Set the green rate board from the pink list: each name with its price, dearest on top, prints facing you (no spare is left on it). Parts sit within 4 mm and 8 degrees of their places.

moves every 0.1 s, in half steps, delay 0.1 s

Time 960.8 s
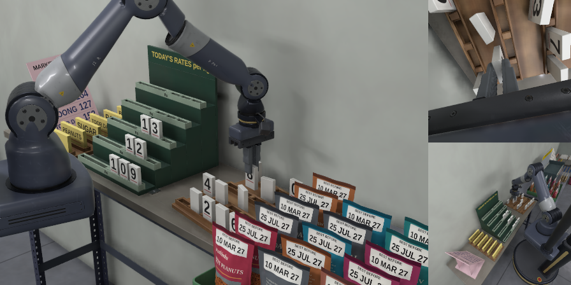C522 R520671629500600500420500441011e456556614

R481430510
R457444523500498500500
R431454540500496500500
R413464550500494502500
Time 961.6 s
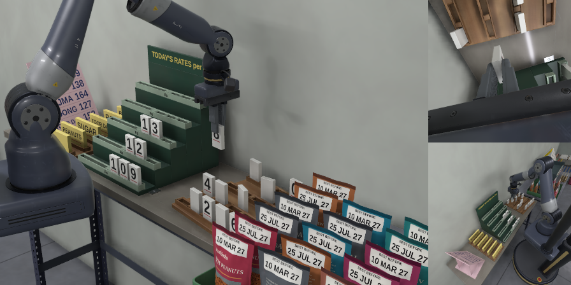C522 R496652643500600500423499437011e435542617

R405496553500494502500
R407500553502496502500
R411500550
R429502540
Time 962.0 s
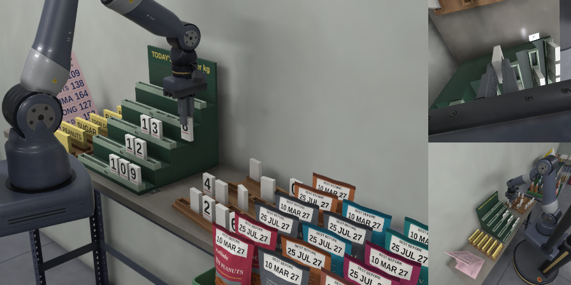C522 R476651655500600499426499433011e423537619

R450504528500498502500
R474504515
hold
hold
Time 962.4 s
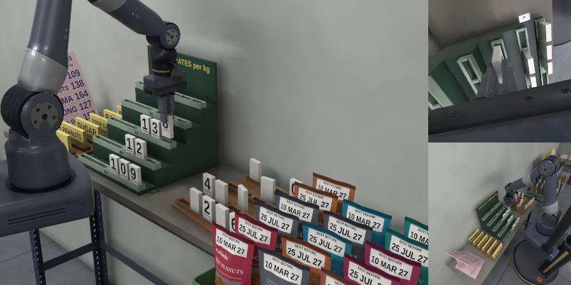C522 R464652661499600499426499432011e418536621

R500498498
hold
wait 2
R502500496
hold
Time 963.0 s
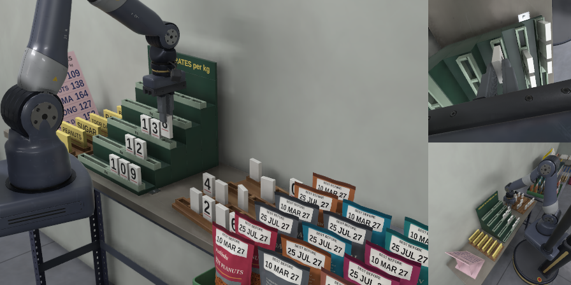C522 R464652661499600499426499432011e418536621

hold
hold
R498500500
R498504500
R498508500502500500500
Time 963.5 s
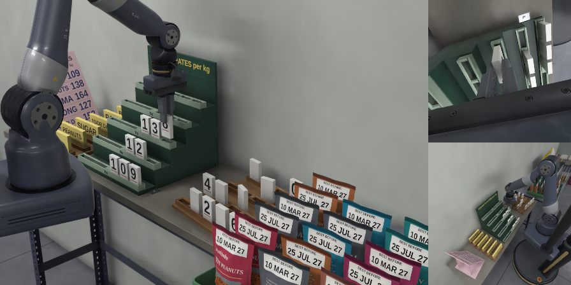C522 R464652661499600499426499432011e418536621

R498510500
R498510498
R500512498
R500512498
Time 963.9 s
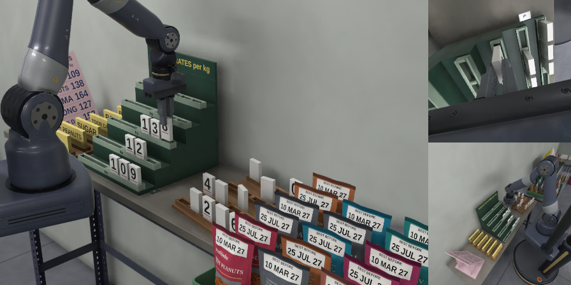C522 R464654661499600500426499432011e419536622

R500510498
R498508498
R498510498
R500510500
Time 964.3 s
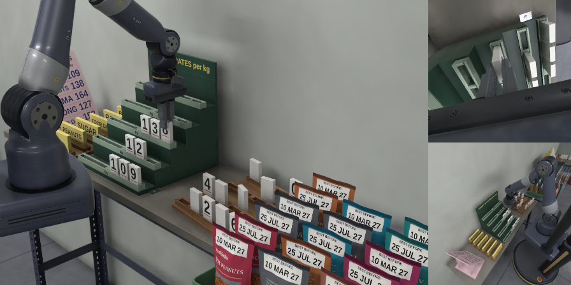C522 R464657661499600500426499432011e420537623

R500510500
R500508498
hold
R500502498
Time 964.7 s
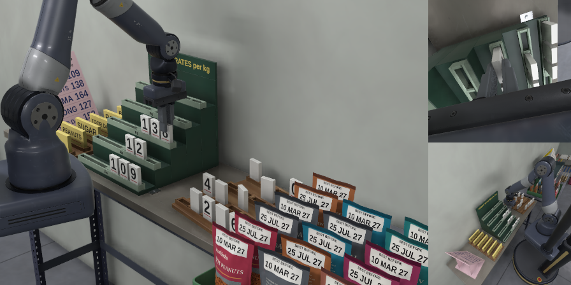C522 R464658662499600500426499432011e421538624

hold
hold
R500500498
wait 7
R500500498500500500516
hold
hold
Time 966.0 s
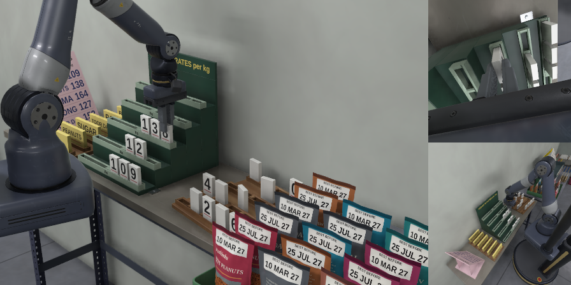C522 R464658661499600500426499432012e421538624

hold
R500496500
R500488498
R501478494
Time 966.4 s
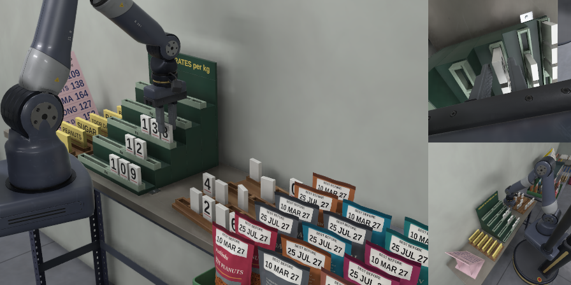C522 R464658661499600500426499432027e421538624

R514474482
R530476465
R547488445
R559500429
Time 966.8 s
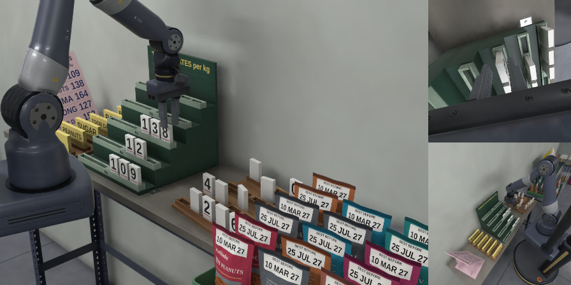C522 R467654658499600500426499432027e420536620

R562516423500502498500
R560528423500506498500
R554538424500508498500
R552544424498508500500
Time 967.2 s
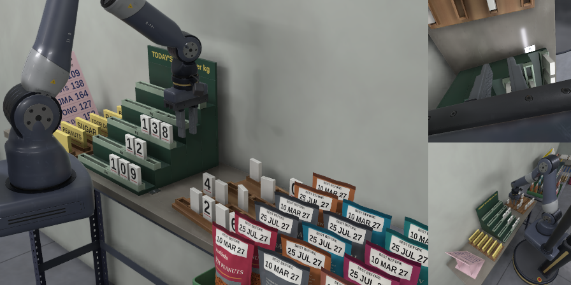C522 R482658640499600501424500434027e430539615

R549546425498510498500
R549546425498510498500
R547542427500508498500
R545536431
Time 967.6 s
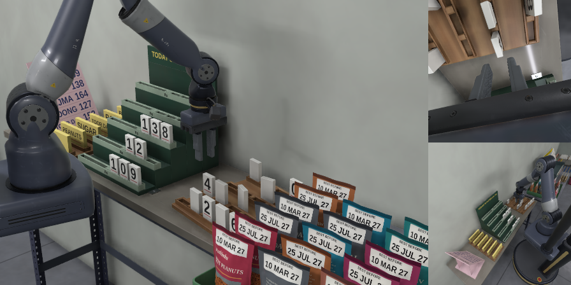C522 R493668625499600501420500440027e442544610

R537526446
R524518465498502500500
R510508483
R503502494
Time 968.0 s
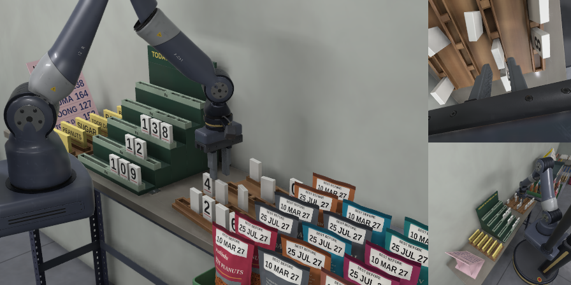C522 R500673615499600501419500441027e448548607

hold
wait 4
R498498500
hold
hold
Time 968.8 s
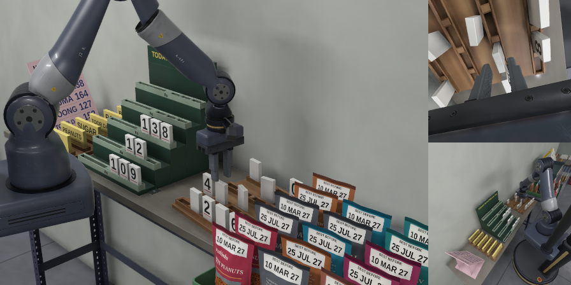C522 R500673614500600500419500441027e448548607

R498512502500498500500
R500524502
R500528502
R500526500
R498520500
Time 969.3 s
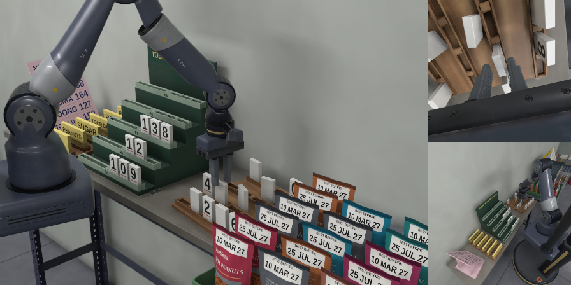C522 R500678615500600500420500441027e451551608

R498514500500500498473
R500506500
R498502498500500500500
hold
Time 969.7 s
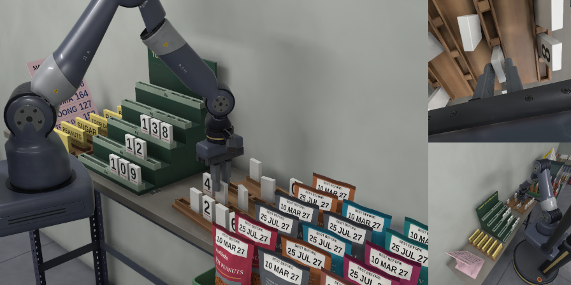C522 R500681615500600500420500441012e453552608

hold
hold
R500496500
R500480500
R498460500
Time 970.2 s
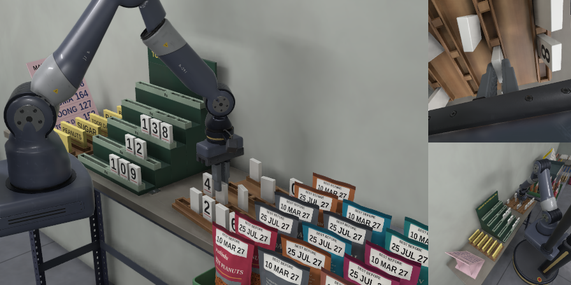C522 R500680615500600500420500441011e452551608

R498434500
R498418500500498500500
R496422501500490500500
R491436505500476500500
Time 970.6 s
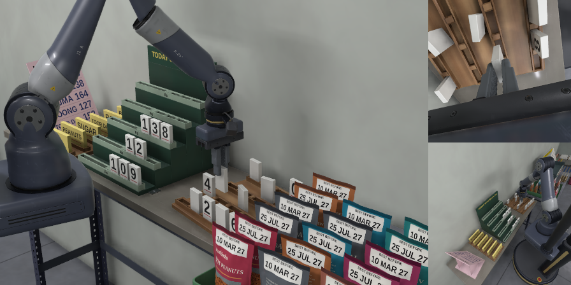C522 R500668615500600500420500440011e444546607

R476448517500452500500
R460456529500428500500
R453468537498414500500
R453482537498410500500
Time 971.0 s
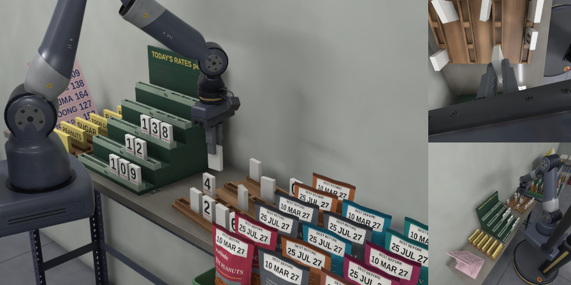C522 R494655620501600500452501412011e431538608

R453492537500408502500
R455498535500408502500
R458504533500408500500
R460508531500408500500
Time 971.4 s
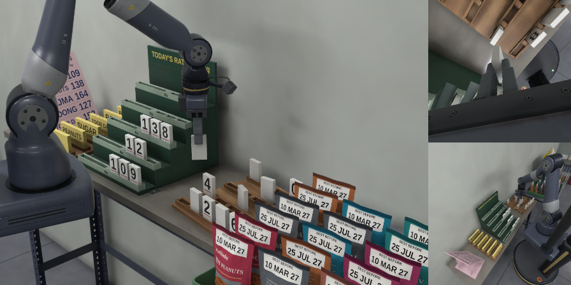C522 R484654627500600500519500402011e425536610

R460512531500408500500
R462514532500408500500
R462516530500408500500
R462516530500408500500
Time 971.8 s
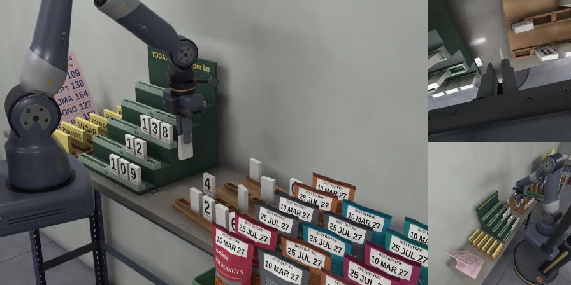C522 R476656634500600500571500430011e423536612

R460516531500406500500
R458514533500408500500
R455512535500408500500
R451510536500408500500
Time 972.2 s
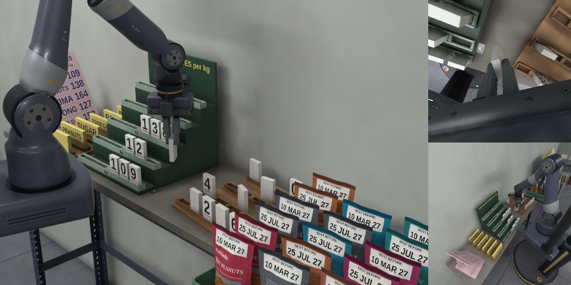C522 R467660641500600500600500501011e420535616

R449510538500412500500
R449508538500422500500
R458506533502440500500
R471506523502464502500
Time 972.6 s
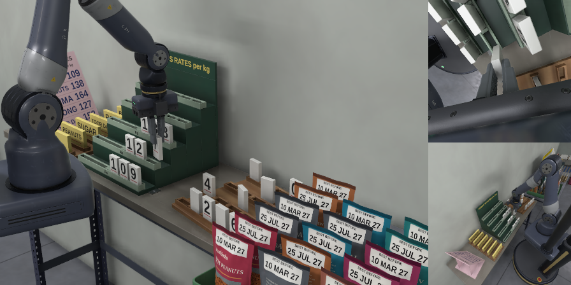C522 R457662649500600499584500554011e417535618

R485504510500484502500
hold
hold
hold
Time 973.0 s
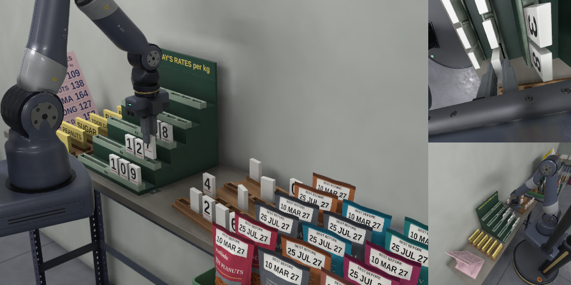C522 R453663652499600499574501568011e417535620

hold
hold
R502498498
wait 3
R500502498
R500508498502498500500
R502510498
